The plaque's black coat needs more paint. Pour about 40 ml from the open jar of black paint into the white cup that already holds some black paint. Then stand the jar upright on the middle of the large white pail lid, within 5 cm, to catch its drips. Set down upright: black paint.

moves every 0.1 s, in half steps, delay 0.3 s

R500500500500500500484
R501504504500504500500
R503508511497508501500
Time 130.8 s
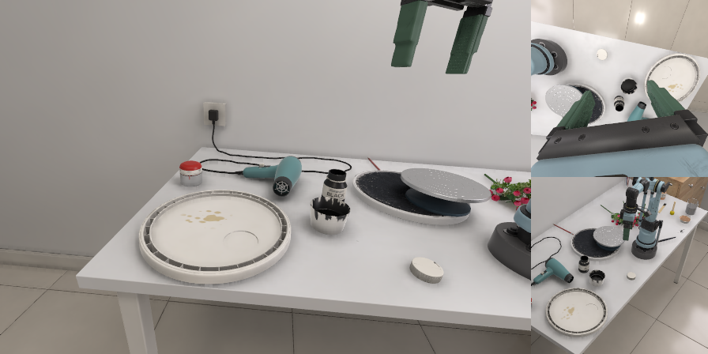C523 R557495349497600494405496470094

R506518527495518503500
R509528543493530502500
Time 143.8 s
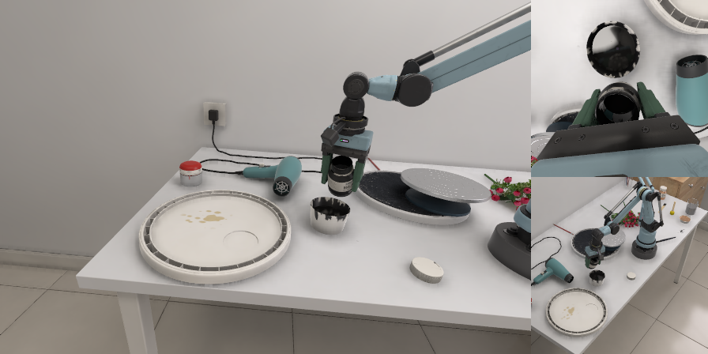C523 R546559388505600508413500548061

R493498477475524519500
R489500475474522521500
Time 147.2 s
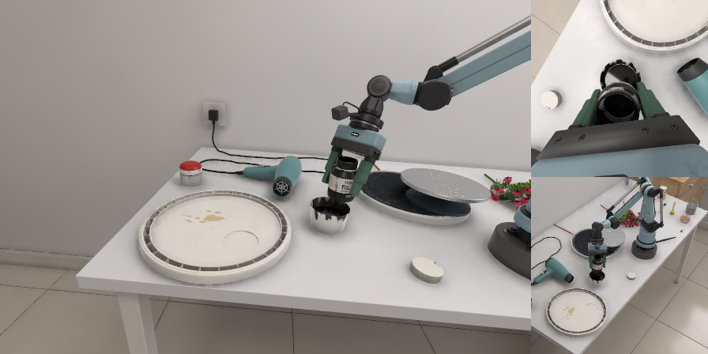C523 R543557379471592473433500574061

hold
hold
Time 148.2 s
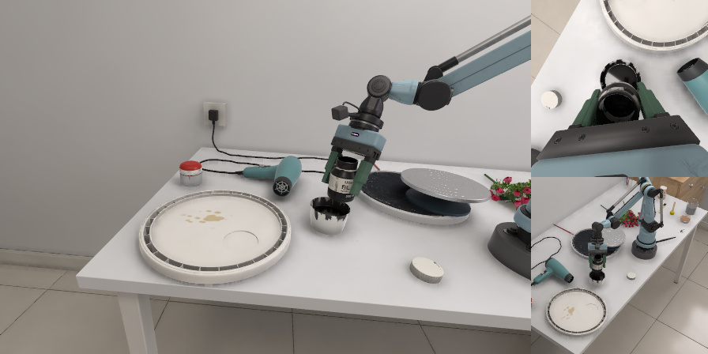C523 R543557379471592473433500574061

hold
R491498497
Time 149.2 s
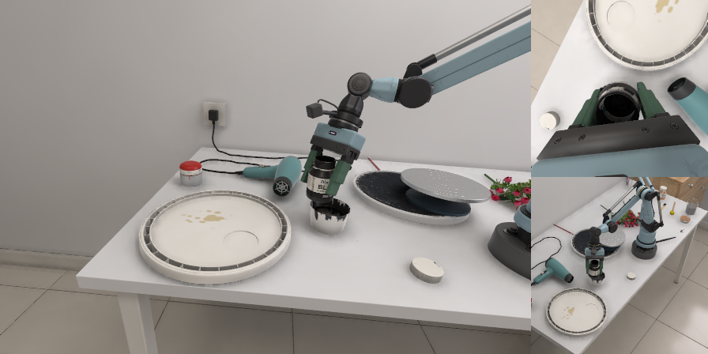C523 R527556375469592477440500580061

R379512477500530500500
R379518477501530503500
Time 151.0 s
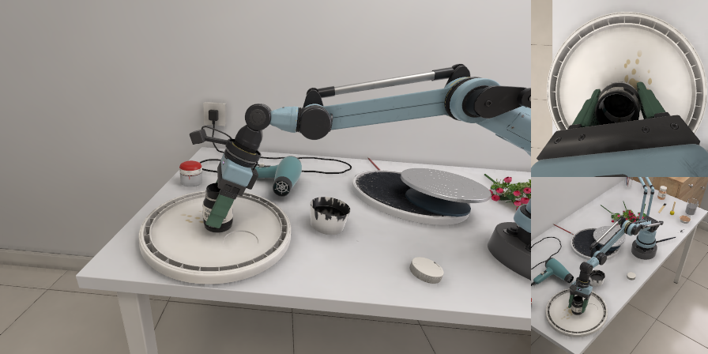C523 R475570365461592493482500598061

R500500500500500500533
hold
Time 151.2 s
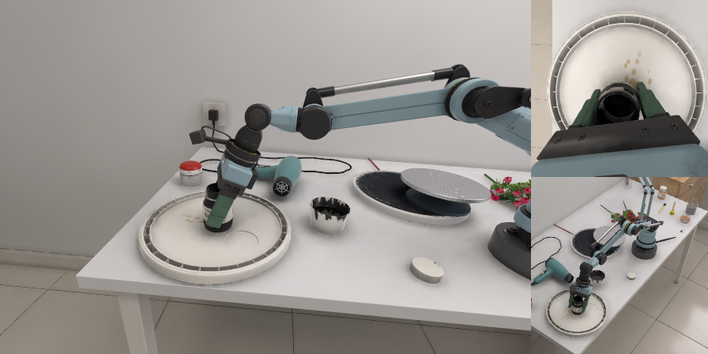C523 R475570365462592494482499598061

hold
hold
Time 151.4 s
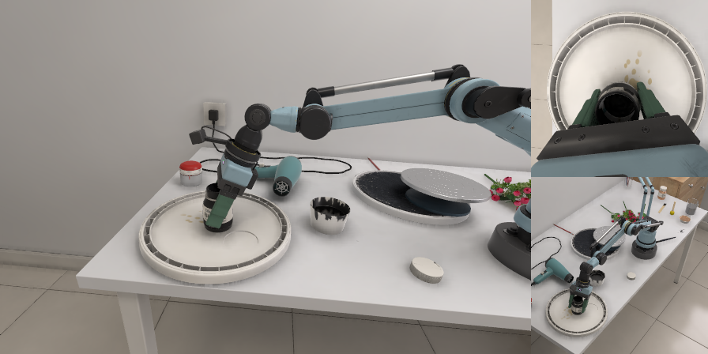C523 R475570365462592494482499598061

hold
hold
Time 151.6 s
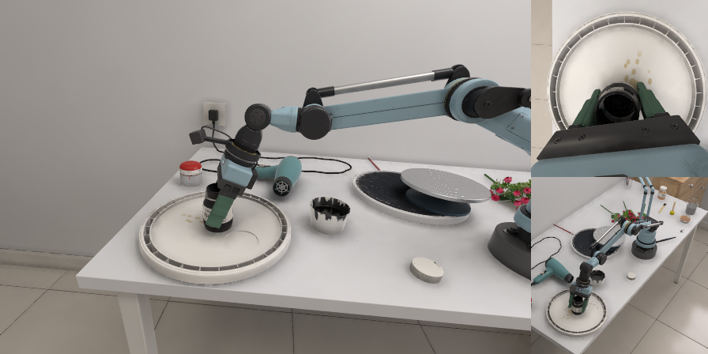C523 R475570365462592494482499598061

hold
hold
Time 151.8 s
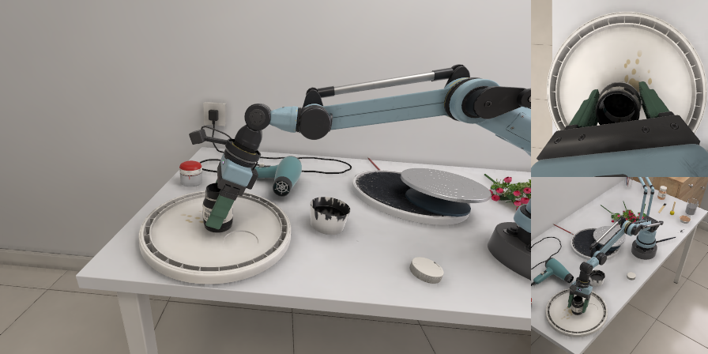C523 R475570365462592494482499598075

R502496501
R506486502
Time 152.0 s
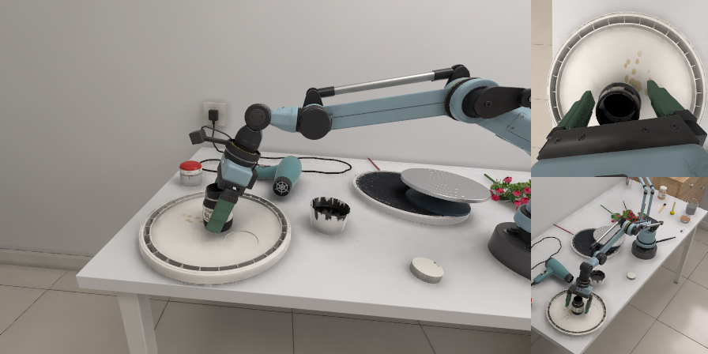C523 R475570365462592494482499598094

R514468502
R526442504
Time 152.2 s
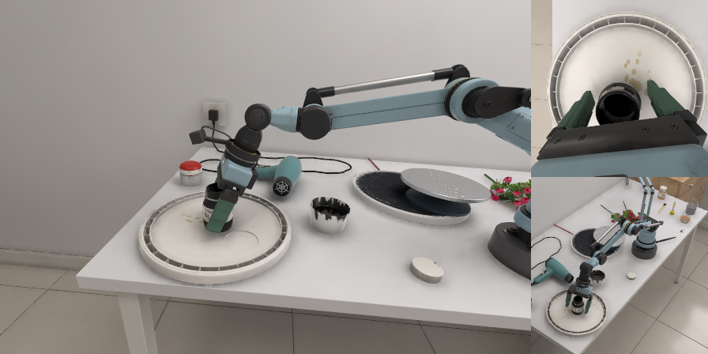C523 R475570365462592494482499598094

R536420506
R540404507
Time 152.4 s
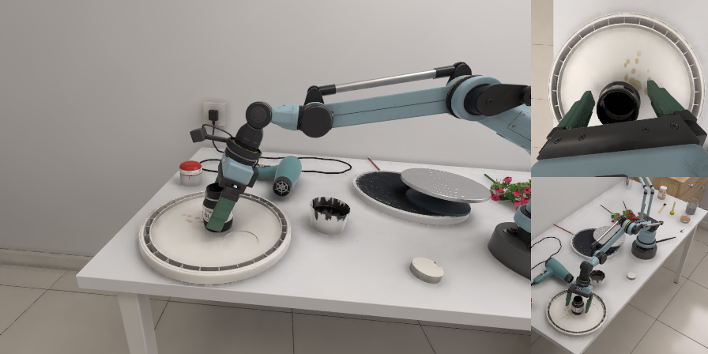C523 R476569365462592494482499598094

R540398507
R536400506
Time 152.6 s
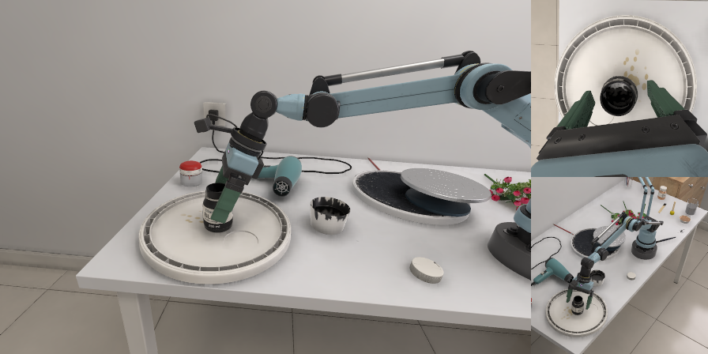C523 R477565366462592494482499598094

R532412506
R522436505
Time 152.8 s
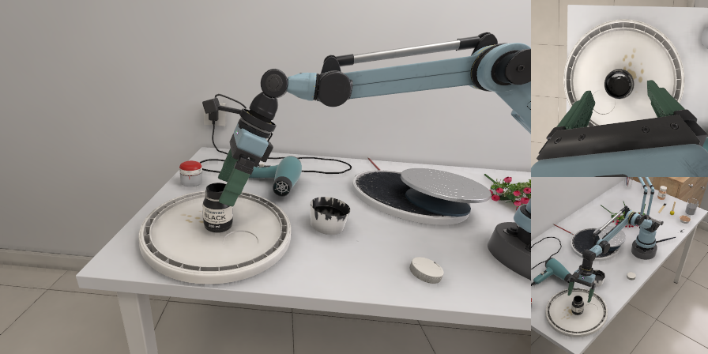C523 R482553366461592494482499598094

R514460502
R506482500
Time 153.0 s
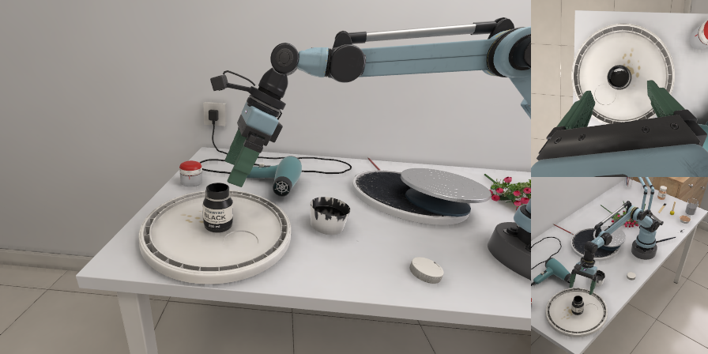C523 R486544367462592494482499598094

hold
hold
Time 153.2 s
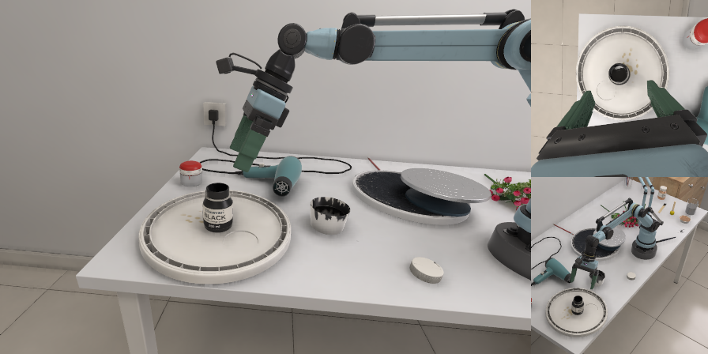C523 R488538368462592494482499598094

hold
hold
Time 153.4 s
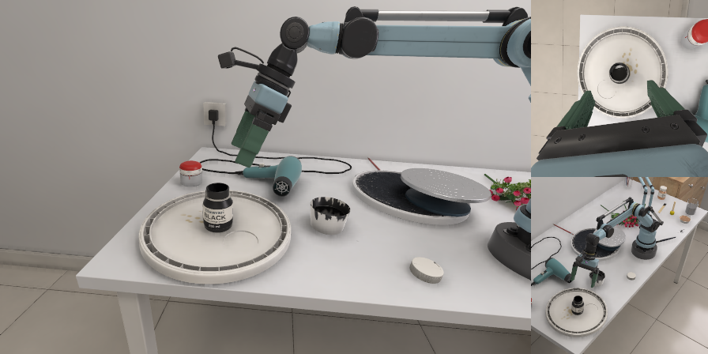C523 R488537367462592494482499598094

hold
hold
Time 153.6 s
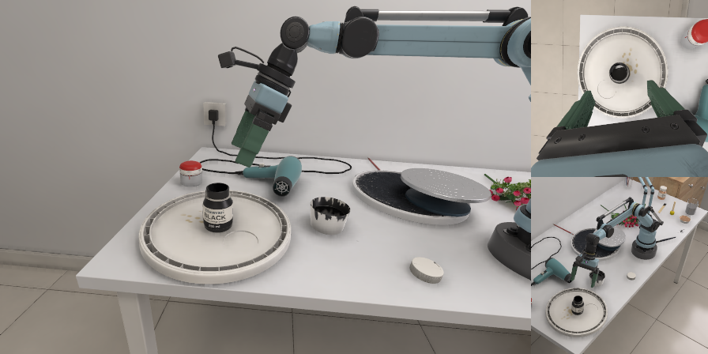C523 R488537367462592494482499598094

hold
hold
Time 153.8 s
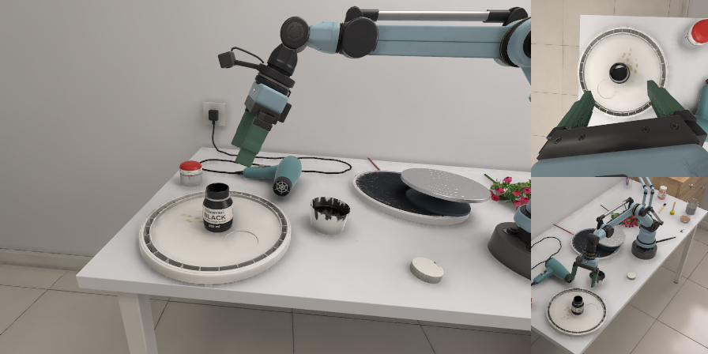C523 R488537367462592494482499598094

hold
hold
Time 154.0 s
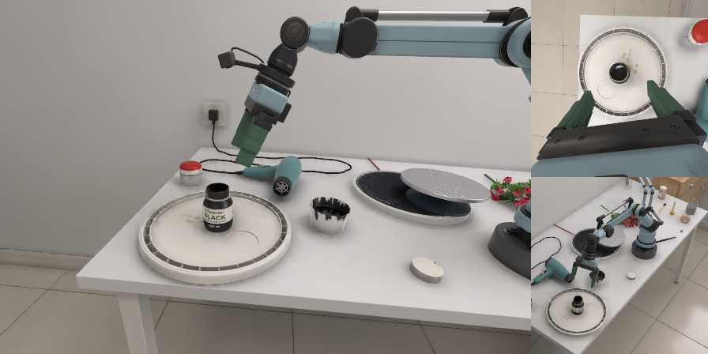C523 R488537367462592494482499598094

hold
hold
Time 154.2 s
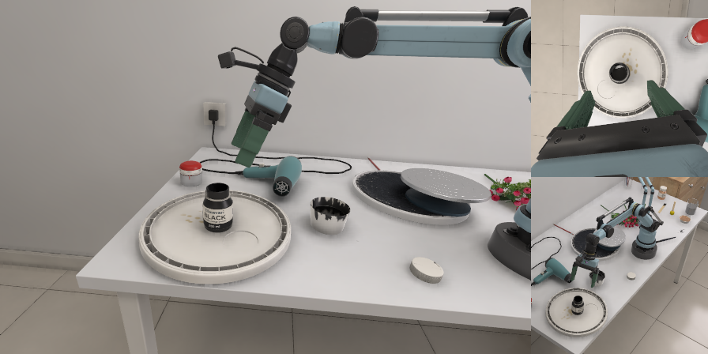C523 R488537367462592494482499598094

hold
hold
